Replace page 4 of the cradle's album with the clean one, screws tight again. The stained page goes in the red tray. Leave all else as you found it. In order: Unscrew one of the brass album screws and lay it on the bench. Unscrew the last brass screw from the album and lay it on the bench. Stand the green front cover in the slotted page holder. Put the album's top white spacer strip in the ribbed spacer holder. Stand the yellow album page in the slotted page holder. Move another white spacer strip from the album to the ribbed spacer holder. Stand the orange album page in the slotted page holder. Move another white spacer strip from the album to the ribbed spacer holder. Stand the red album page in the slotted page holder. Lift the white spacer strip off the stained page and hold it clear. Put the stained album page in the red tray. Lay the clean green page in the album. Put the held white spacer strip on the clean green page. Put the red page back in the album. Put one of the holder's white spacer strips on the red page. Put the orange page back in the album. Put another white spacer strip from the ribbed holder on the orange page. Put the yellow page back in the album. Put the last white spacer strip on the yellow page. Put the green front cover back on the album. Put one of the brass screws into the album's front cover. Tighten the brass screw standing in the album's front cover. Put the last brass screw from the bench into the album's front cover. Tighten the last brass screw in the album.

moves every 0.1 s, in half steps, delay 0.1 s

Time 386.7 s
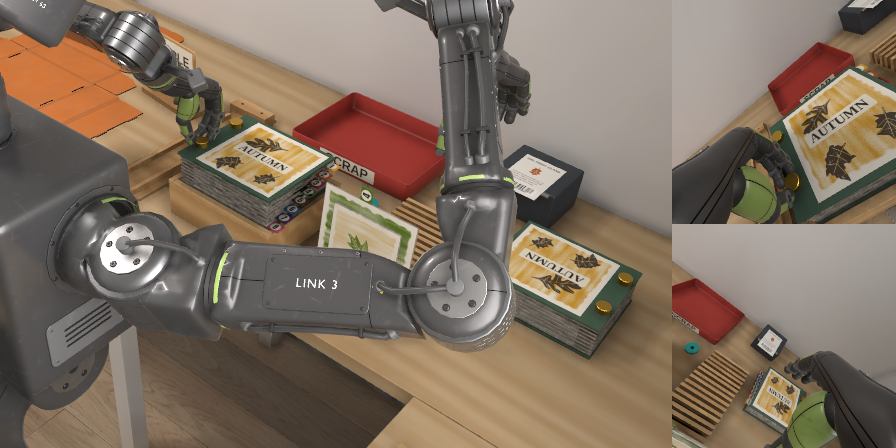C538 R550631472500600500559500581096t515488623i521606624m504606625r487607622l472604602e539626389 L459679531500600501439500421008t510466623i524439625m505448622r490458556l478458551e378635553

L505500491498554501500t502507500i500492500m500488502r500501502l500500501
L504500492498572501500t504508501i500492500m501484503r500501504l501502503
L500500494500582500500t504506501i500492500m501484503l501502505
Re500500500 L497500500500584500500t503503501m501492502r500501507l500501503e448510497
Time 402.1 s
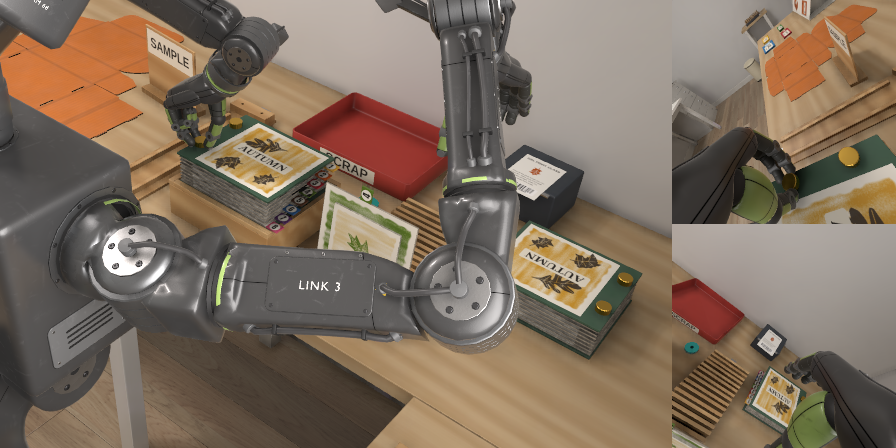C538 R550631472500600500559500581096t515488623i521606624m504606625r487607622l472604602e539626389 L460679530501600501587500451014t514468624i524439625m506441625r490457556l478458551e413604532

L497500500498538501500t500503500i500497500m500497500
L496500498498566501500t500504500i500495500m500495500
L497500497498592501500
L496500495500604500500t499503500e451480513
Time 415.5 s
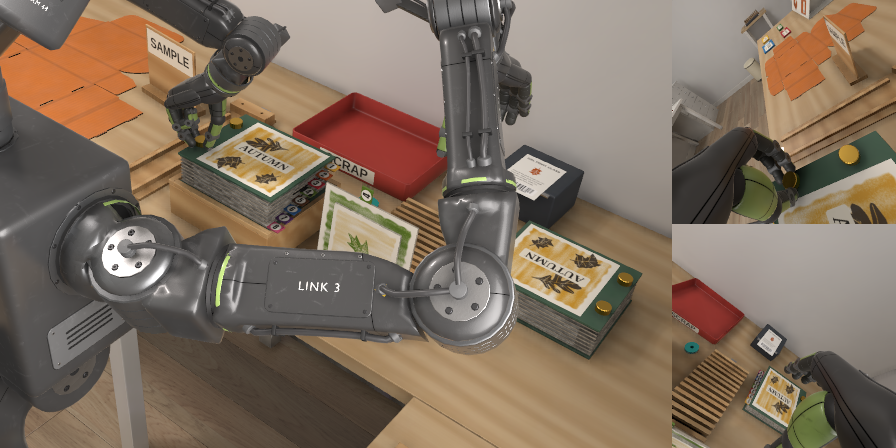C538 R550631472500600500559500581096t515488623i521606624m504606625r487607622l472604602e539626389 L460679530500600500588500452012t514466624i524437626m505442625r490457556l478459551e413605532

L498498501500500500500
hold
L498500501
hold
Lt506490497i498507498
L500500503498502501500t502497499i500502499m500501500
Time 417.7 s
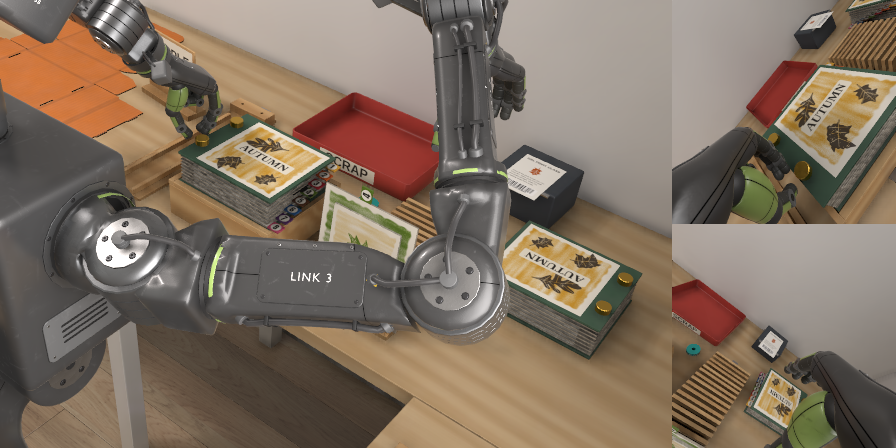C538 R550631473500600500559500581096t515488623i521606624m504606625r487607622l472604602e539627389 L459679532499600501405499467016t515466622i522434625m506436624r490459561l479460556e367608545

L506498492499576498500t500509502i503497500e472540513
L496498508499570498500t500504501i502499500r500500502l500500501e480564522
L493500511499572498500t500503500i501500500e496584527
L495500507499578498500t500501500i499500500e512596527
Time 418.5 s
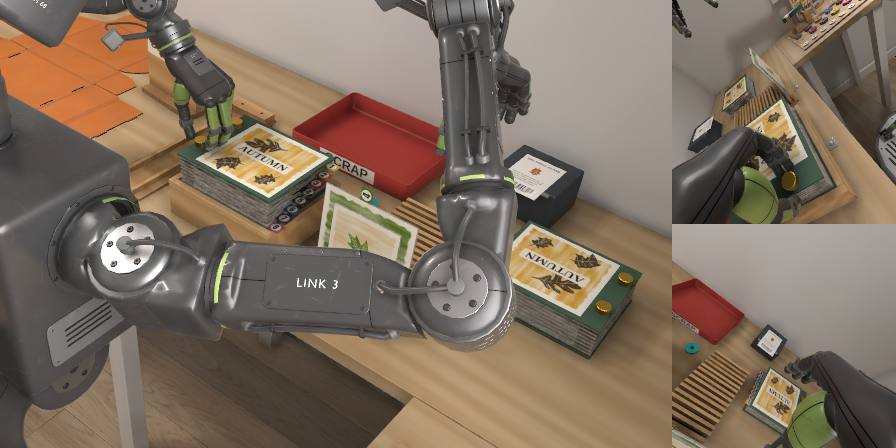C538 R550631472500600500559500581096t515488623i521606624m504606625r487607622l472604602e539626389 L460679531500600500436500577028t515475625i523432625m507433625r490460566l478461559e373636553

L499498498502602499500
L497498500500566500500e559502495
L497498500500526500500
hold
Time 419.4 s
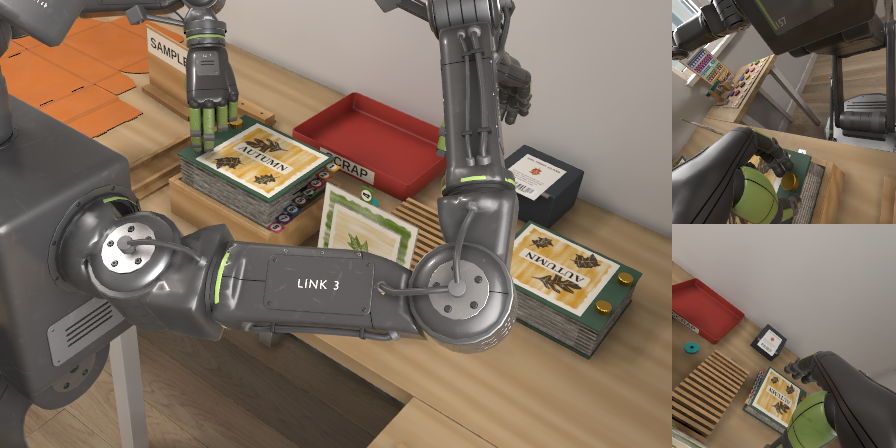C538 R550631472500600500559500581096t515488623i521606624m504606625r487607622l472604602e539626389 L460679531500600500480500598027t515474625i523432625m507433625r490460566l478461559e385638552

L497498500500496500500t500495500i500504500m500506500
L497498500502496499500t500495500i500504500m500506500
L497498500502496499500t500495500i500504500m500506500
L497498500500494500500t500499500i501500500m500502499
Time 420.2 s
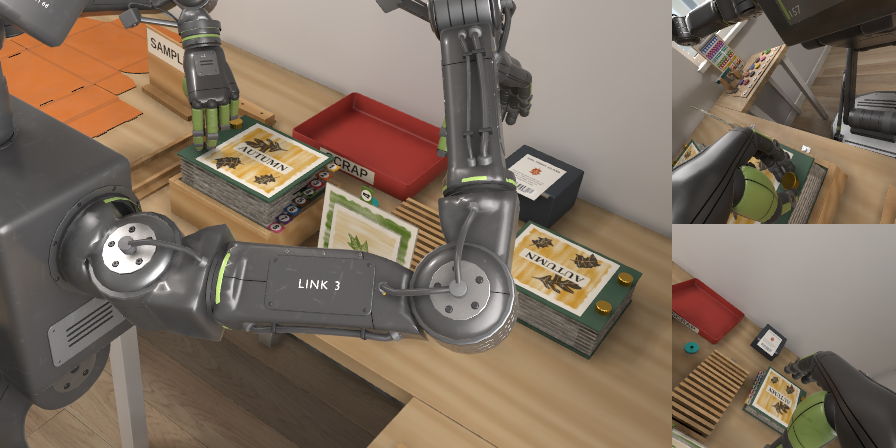C538 R551631472500600500559500581096t515488623i521606624m504606625r487607622l472604602e539626389 L460679531500600500451499587014t515467624i524437625m506440625r490460564l479460558e377637553

L496498498500400500500r500500497
L496498498499402498500i498506498r500500497l500500498e437460490
L497498497499408498500t502490498i498506499l500500498
L497498497499416498500t502489497r500500497l500500498
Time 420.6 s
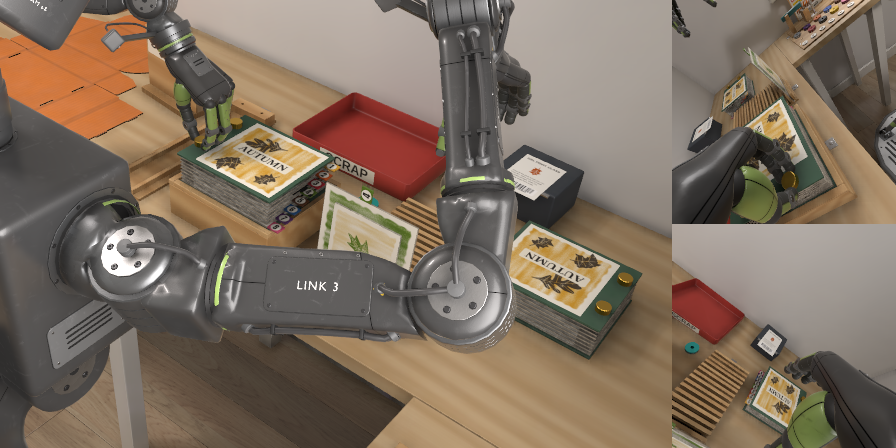C538 R550631472500600500559500581096t515488623i521606624m504606625r487607622l472604602e539626389 L460679531499600500409499541013t515467624i524437625m506441625r490460561l479460555e363629551

L497498497499420498500l500499498
L497500497500420500500i499506498r500499497l500499498e505452491
L499500496498420501500l500499498
L499500496498416501500
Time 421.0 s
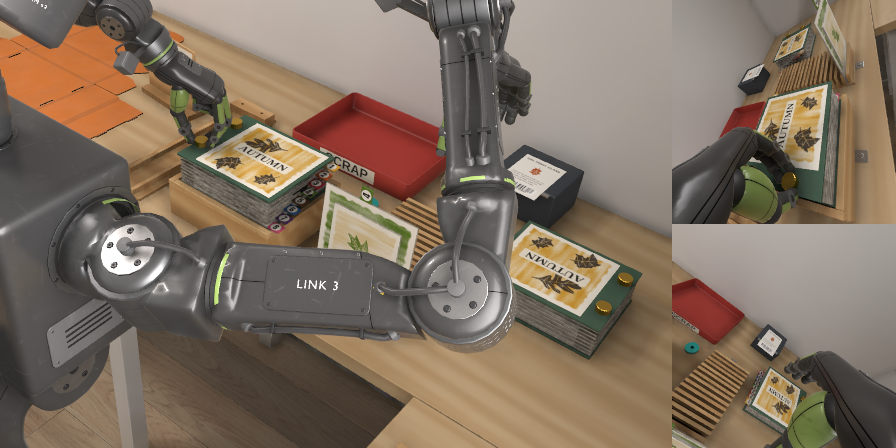C538 R550631472500600500559500581096t515488623i521606624m504606625r487607622l472604602e539626389 L460679531500600500403500476013t514467624i523438625m505441625r490460558l478459553e363621549

L499500496500410500500r500499499l500499498e561466495
L499500496501402502500
L499500496500398503500
L500500497500396503500r499499499e607468481
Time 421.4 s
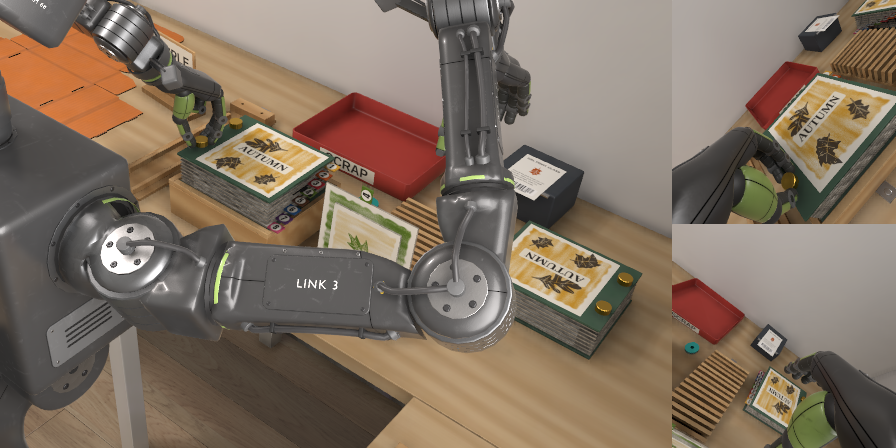C538 R550631472500600500559500581096t515488623i521606624m504606625r487607622l472604602e539626389 L459679530500600499441500419013t514467624i523438625m505441625r490459557l478458551e379614548

L500500497501396502500
L499500498501396502500
L499500498500394503500e594474460
L500500500500396503500e584452445
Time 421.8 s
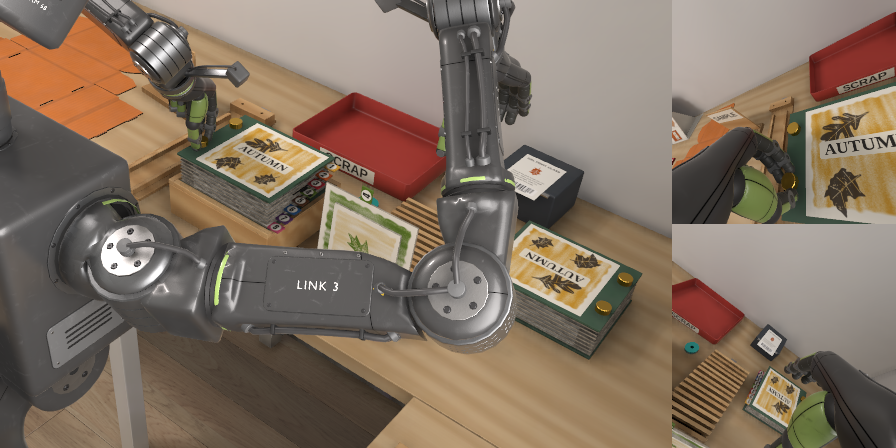C538 R550631472500600500559500581096t515488623i521606624m504606625r487607622l472604602e539626389 L460679530501600500503500400013t514467624i523438625m505441625r490458556l478458551e399609542

L500500500500394503500e572470452
L500500500498394501500e561492464
L500500500498396501500t504488496m501504499r500499500e552496469
L500498500498418501500e539492472
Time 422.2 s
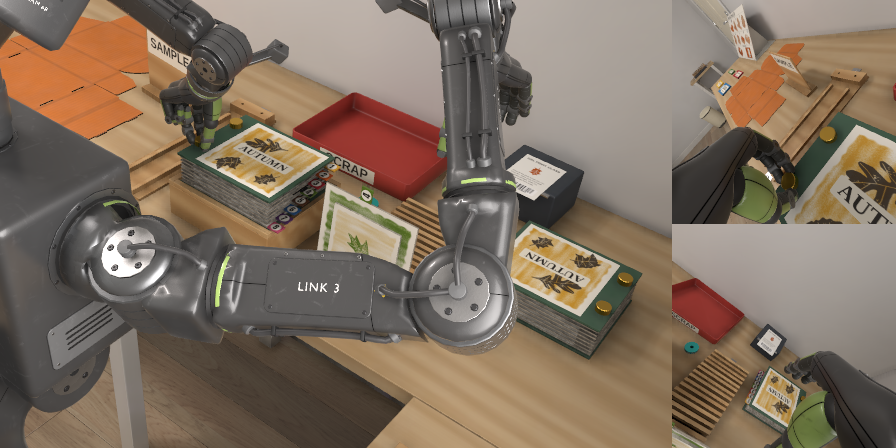C538 R550631472500600500559500581096t515488623i521606624m504606625r487607622l472604602e539626389 L460679530501600500578500437013t514467624i523438625m506441625r490458556l478458551e412605533

L500498500498458501500
hold
L497500500
hold
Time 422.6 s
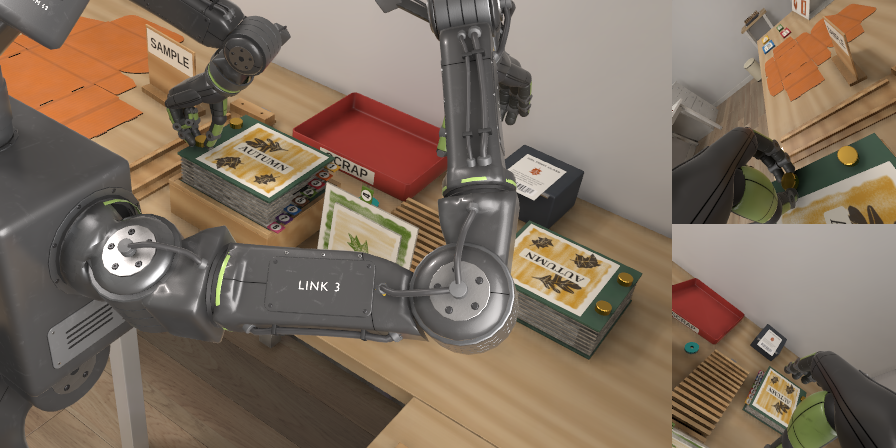C538 R550631472500600500559500581096t515488623i521606624m504606625r487607622l472604602e539626389 L460679530500600500588500452014t514467624i523438625m506440625r490457556l478458551e414604532

hold
L497498500500500500500
hold
hold
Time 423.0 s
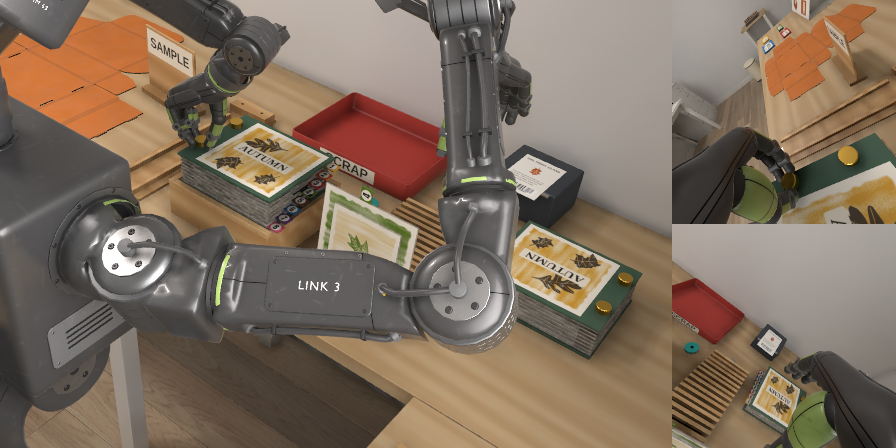C538 R550631472500600500559500581096t515488623i521606624m504606625r487607622l472604602e539626389 L460679530501600501588500452014t514467624i523438625m506441625r490457556l478458551e414604532

hold
L500500500498502501500t503492498i499504499m500502499
L500500500498506501500t500499500i500501500m500501500
L500498500498520501500t500502500i500498500m500498500
L497498500498538501500t500504500i500496500m500496500
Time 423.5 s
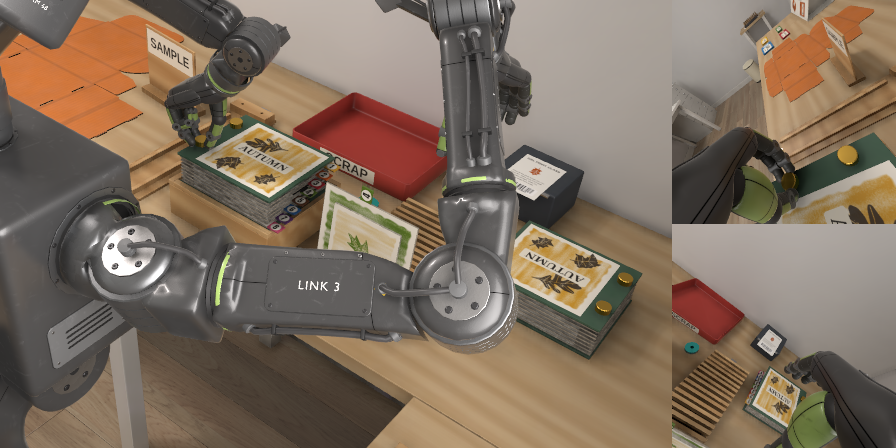C538 R550631472500600500559500581096t515488623i521606624m504606625r487607622l472604602e539626389 L460679530500600501586500449015t514468624i524437625m506440625r490457556l478458551e413603532

L497500500498566501500t500504500i500495500m500495500
L496500498498590501500i500498500
L495498497500602500500t500503500e449480514
L496498495500604500500
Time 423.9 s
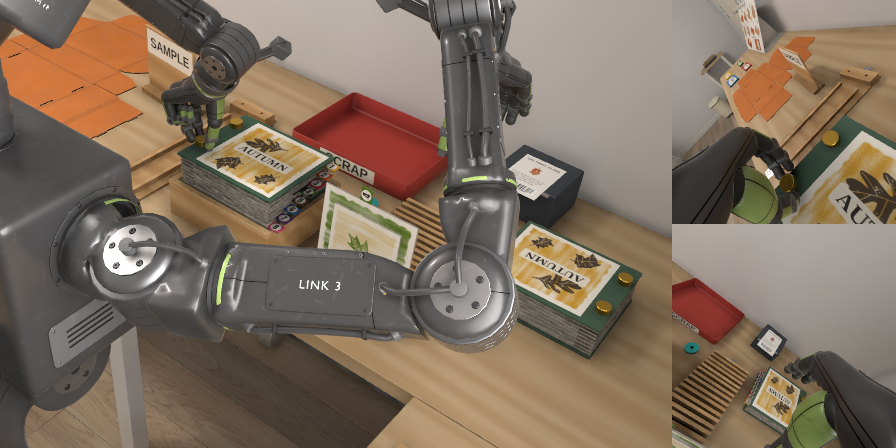C538 R551631472500600500559500581096t515488623i521606624m504606625r487607622l472604602e539626389 L460679531500600500548500413023t515472624i524433625m506435625r490457556l478458551e405600534

L497498497500602500500
L497498500500604500500t499500500e418502530
L497500500500604500500t500499500m500499500
L497498500500604500500m500498500r500501501l500501501e401522531
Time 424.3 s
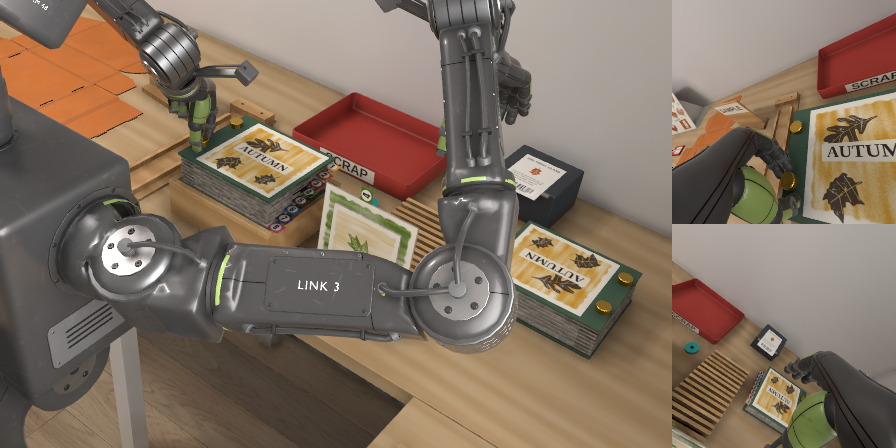C538 R550631472500600500559500581096t515488623i521606624m504606625r487607622l472604602e539626389 L460679530499600500464500407024t514473624i523434625m506435625r490457556l478458551e388601540

L496498501499602498500
L496498501500600497500m500498500e403536521
L497500503502592499500t500501500i500499500r500500502l501501502
L498498501500582500500r500501502l501502502e449516504
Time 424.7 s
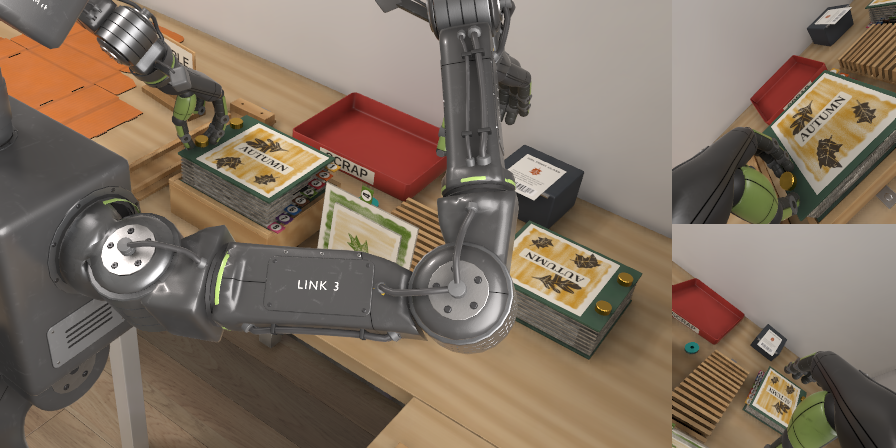C538 R550631472500600500559500581096t515488623i521606624m504606625r487607622l472604602e539626389 L459679530499600500411500454025t514473624i523434625m506433625r490458557l478459552e369608545

L500498503499574498500r500502503l501502502
L501498502500572497500r500500502l500500502
L500498503502570499500r500499503l500500503e484562521
L500498503500572500500t501501500r500499503e493590529
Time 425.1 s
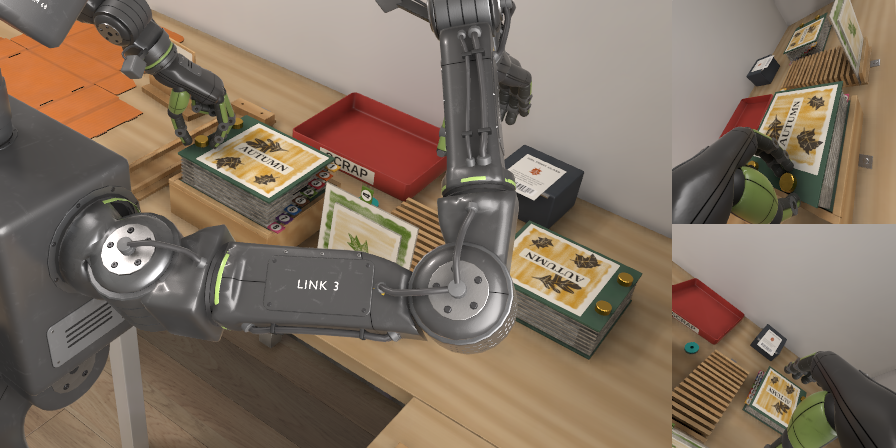C538 R550631472500600500559500581096t515488623i521606624m504606625r487607622l472604602e539626389 L460679530500600500400500499026t514473624i523433625m506432625r490459560l478461554e363615547

L497500503500578500500r500501504l501500504e509604529
L497500503502584499500i500499500l501501502e526590522
L497498500502592499500r500500502l500500502
L499498498500600500500r500500502l500500501
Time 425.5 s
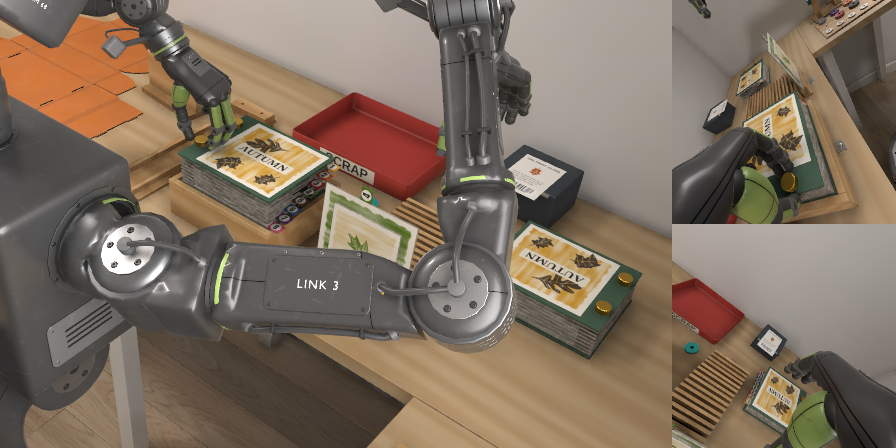C538 R550631472500600500559500581096t515488623i521606624m504606625r487607622l472604602e539626389 L460679531500600500421500562027t515474624i523432625m506432625r490460565l479461558e368633552

L499498498500604500500l500500501
L499498498502602499500
L499496498502570499500
L497498497500530500500
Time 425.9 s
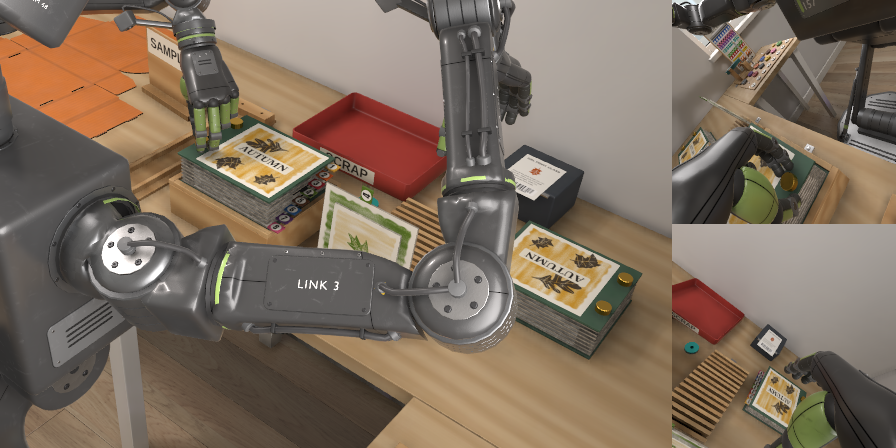C538 R551631472500600500559500581096t515488623i521606624m504606625r487607622l472604602e539626389 L460679531500600499474501596028t515474624i524432625m506432625r490460566l478461559e384638552

hold
hold
hold
L498498501
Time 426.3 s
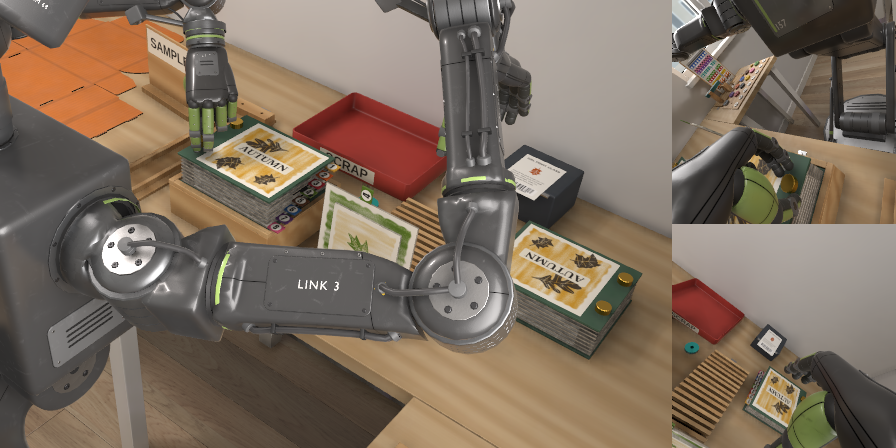C538 R550631472500600500559500581096t515488623i521606624m504606625r487607622l472604602e539626389 L460679531500600499480501598028t515474624i524432625m506432625r490460566l478461559e385638552

Lt500496500i500504500m500505500
L498498501502498499500
L498498501502496499500i500504500m500505500
Lt500497500i500504500m500505500
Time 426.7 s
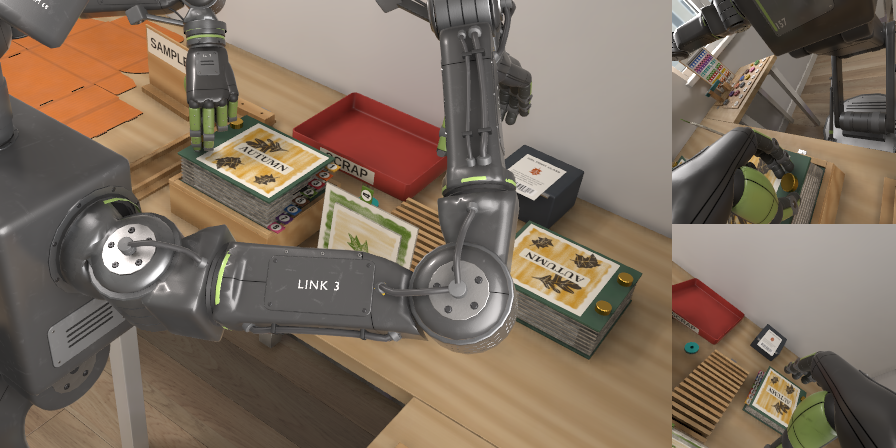C538 R550631472500600500559500581096t515488623i521606624m504606625r487607622l472604602e539626389 L460679531500600500479500598021t515471624i524435625m506437625r490460566l478461559e385638552

L497498500500498500500t500497500i500504500m500505500
L497498500500496500500i500499500m500500499e500492500
L498498501500490500500t500497500m500499499
L497500503500476500500i500502500m500503499
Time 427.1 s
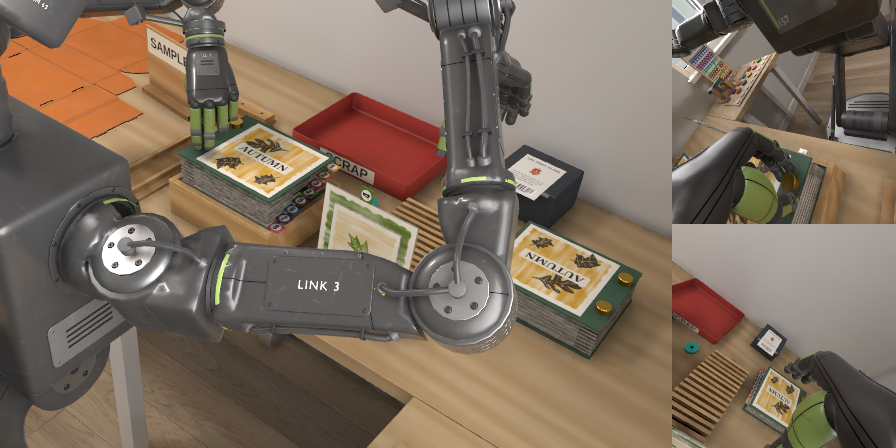C538 R550631472500600500559500581096t515488623i521606624m504606625r487607622l472604602e539626389 L460679531500600500476500597017t515469624i524436625m506438625r490460566l478461559e384637552

L496500501500456500500t500493498i499506499m500506499r500500497l501499498
L496500498500426500500t501490497i499508498m499508498e436486501
L497500500500406500500r500500497l501499497
L496500501500400500500t502489497i499507498m500507498r500500497
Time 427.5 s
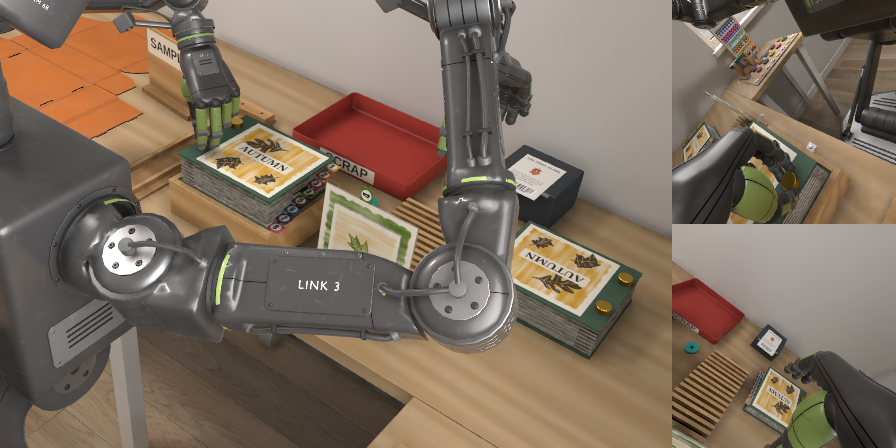C538 R550631472500600500559500581096t515488623i521606624m504606625r487607622l472604602e539626389 L460679531499600501439499579014t515468624i524438625m506441625r490460564l479460557e372634553

L496498498499402498500r500500497l500500498e439456489
L496498498499412498500r500500497l500500498
L495500497499420498500r500500497l500500498
L496500495500422500500
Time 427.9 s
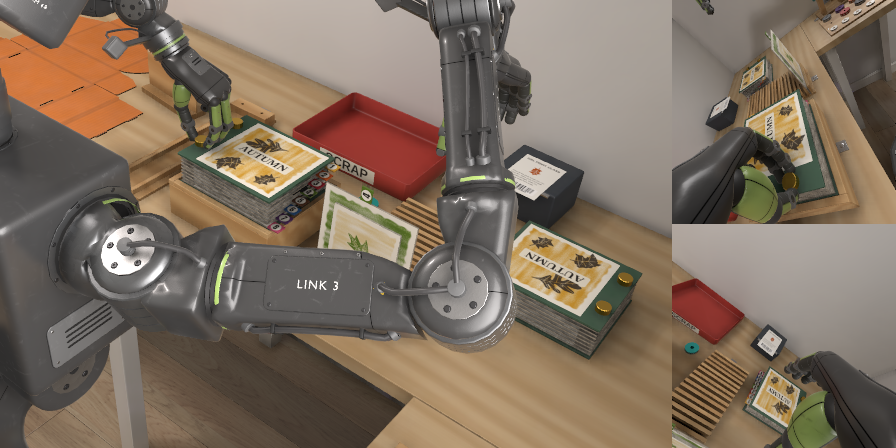C538 R550631472500600500559500581096t515488623i521606624m504606625r487607622l472604602e539626389 L460679531500600500403500523013t515468624i524438625m507441625r490460560l479460555e362626550

L496500495500422500500t502488496r500499497l500499498e509454489
L496500495500424500500
L498500494500418500500
L498500494501410502500r500499499l500499498e564466496
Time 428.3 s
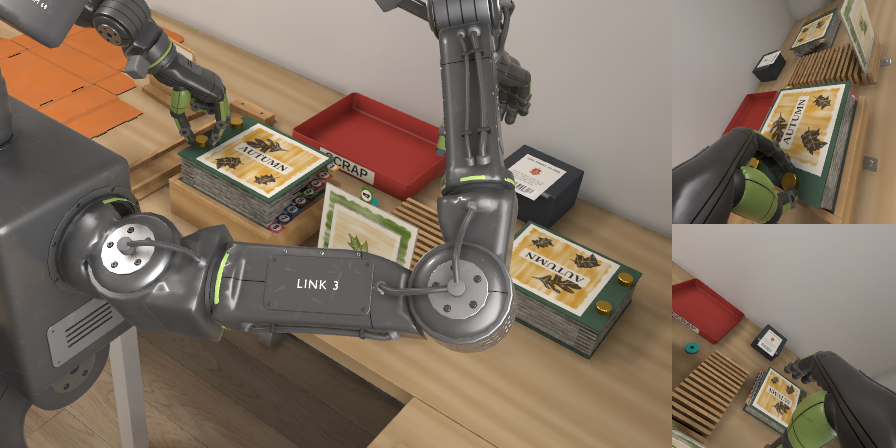C538 R550631472500600500559500581096t515488623i521606624m504606625r487607622l472604602e539626389 L460679531500600500409500460013t515468624i524438625m507441626r490459557l478459552e366618549

L498500494501404502500
L499500496500400500500e599462485
L499500496498396501500m499506497r499499499
L499500496500394503500
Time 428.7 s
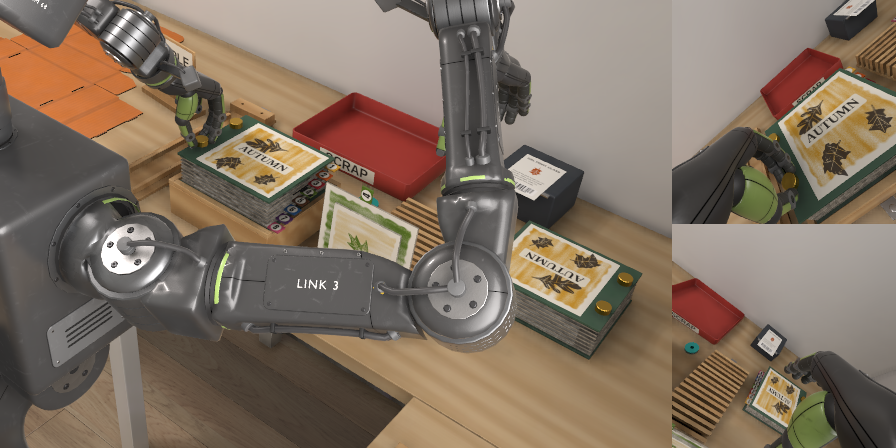C538 R550631472500600500559500581096t515488623i521606624m504606625r487607622l472604602e539626389 L459679531501600499459499409013t515468624i524438625m506441625r490458557l478458551e384611546

L500500497500396503500e605488469
L500500497501398502500e593480461
L500500497501396502500e582478457
L499500498500394503500e572488461
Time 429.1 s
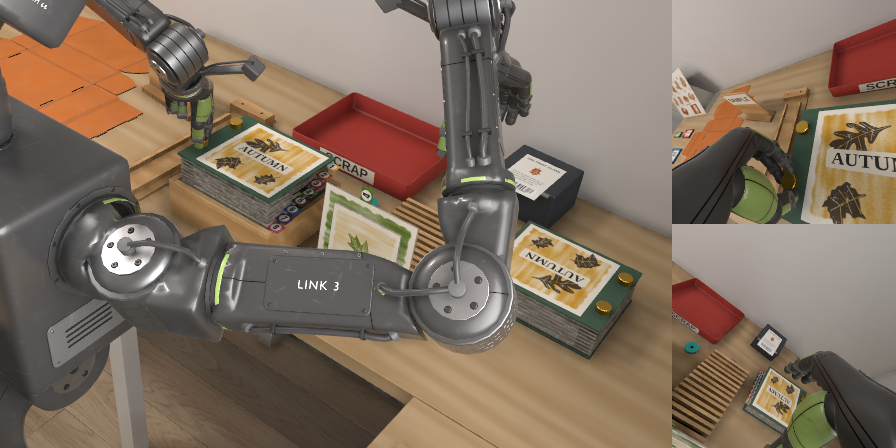C538 R550631472500600500559500581096t515488623i521606624m504606625r487607622l472604602e539626389 L460679530501600500524500403013t514468624i524438625m506441625r490458556l478458551e403607539

L500500500498394501500e562486461
L500500500498396501500t504489497r500499500e553480458
L500500500500422500500
L500500500500464500500
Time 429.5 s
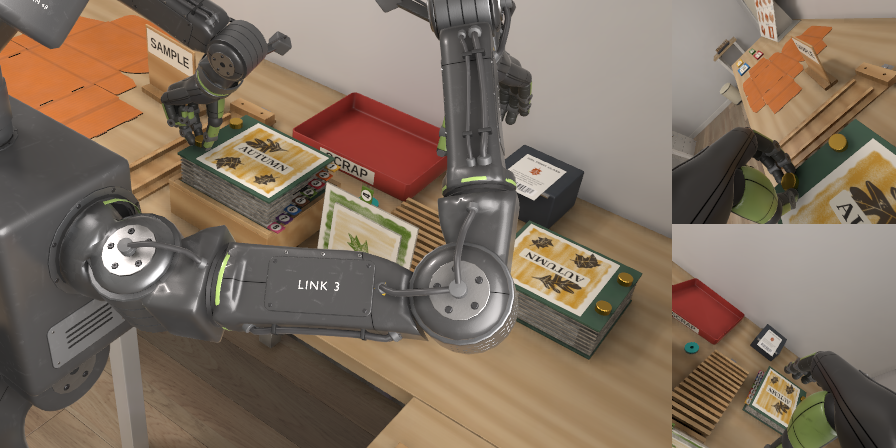C538 R550631472500600500559500581096t515488623i521606624m504606625r487607622l472604602e539626389 L460679530500600500584500445013t515468624i524438625m506442625r490457556l478458551e413604532

hold
hold
L497498500500500500500
hold
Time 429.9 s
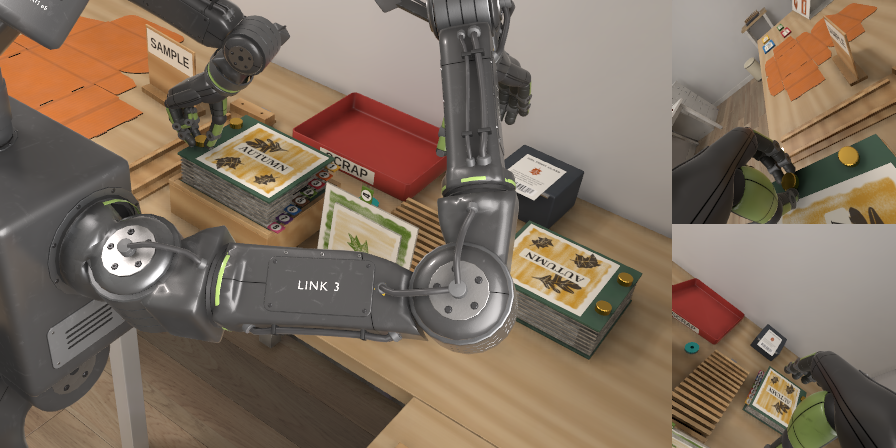C538 R550631472500600500559500581096t515488623i521606624m504606625r487607622l472604602e539626389 L460679530500600500588500453013t515468624i524438625m506442625r490457556l478458551e414604532

hold
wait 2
L497498500500500500500
hold
hold
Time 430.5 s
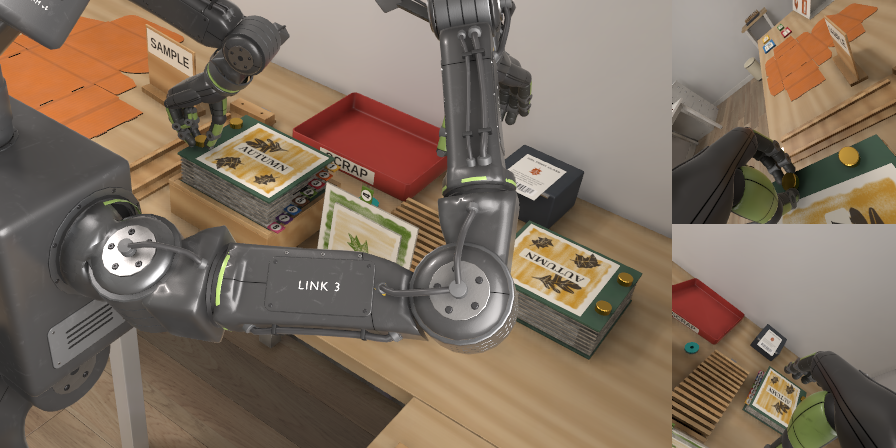C538 R550631472500600500559500581096t515488623i521606624m504606625r487607622l472604602e539626389 L460679530501600501588500453013t515468624i524438625m506442625r490457556l478458551e413604532

hold
L500498500500502500500t501492498i499504499m500503499
L500500500498506501500t500498500i500501500m500501500
L500500500498520501500t500502500i500499500m500499500
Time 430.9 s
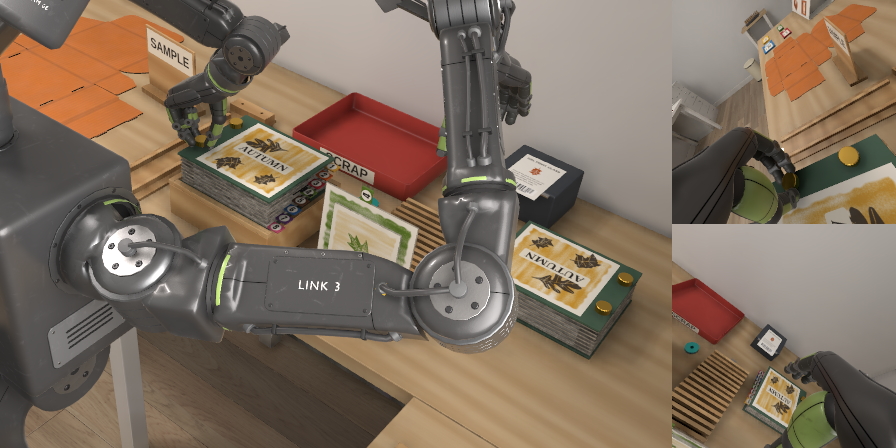C538 R550631472500600500559500581096t515488623i521606624m504606625r487607622l472604602e539626389 L460679530500600500586500450015t515469624i524438626m506442625r490457556l478458551e414604532

L499500498500538500500t500504500i500497500m500496500
L497500500500568500500t500506500i500495500m500492500r500500501l500500501
L496498501500592500500i500495500m500491500r500502503l500502504
L494498500500602500500t500503500i500497500m501493500r500501503l500501503e448480515
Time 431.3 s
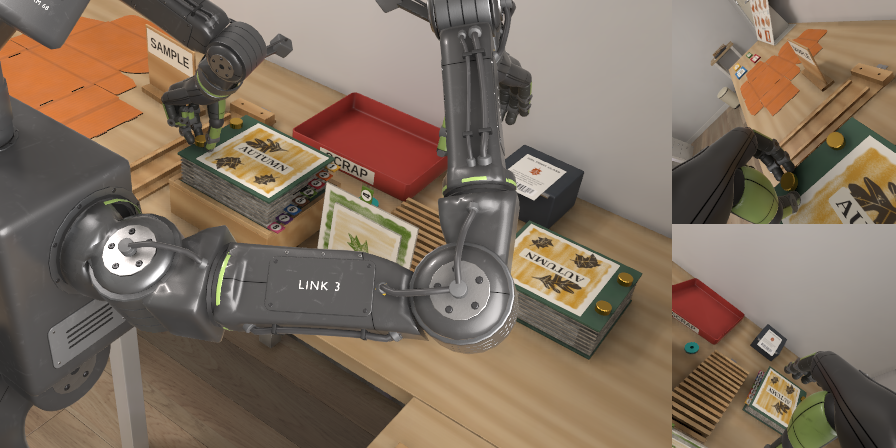C538 R551631472500600500559500581096t515488623i521606624m504606625r487607622l472604602e539626389 L460679530499600500548500412027t515474624i524432626m506433625r490458558l478459553e408602534

L496498498499602498500m501497500r500502506l501502505
L497498500499604498500m501500500r500500504l501500503
L502498499500604497500i500504499m500501500r500500504l500500503e418502530
L507498496500604497500i501506499r500500502l500500502
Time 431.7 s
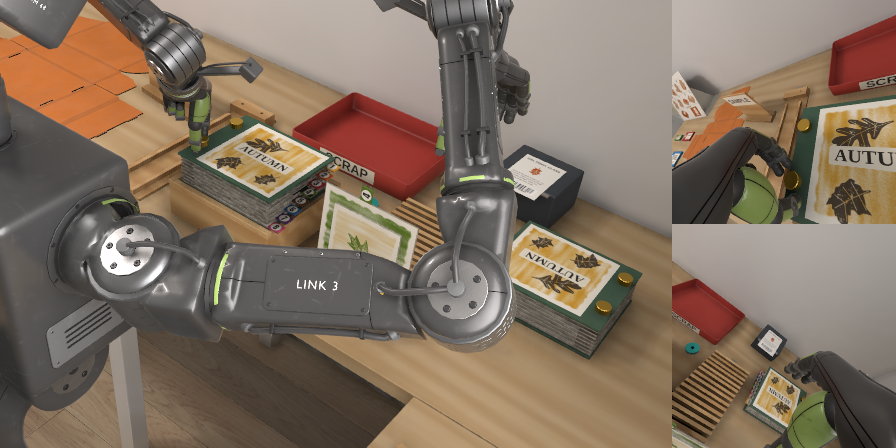C538 R549631472500600500559500581096t515488623i521606624m504606625r487607622l472604602e539626389 L457679531499600500476500403030t516474624i520427626m506432625r490459563l478460557e392601539

L510498494499606498500t500497500i503505499m500501500r500501503l501501503e404522528
L516498492497610497500t500492499i504507499m500503499r500501500l501501500e400532527
L520498486496610495500t500488497i505509498m500505498r500500497l501499498e409540522
L523498478496600495500r500500497l501500497e431532514
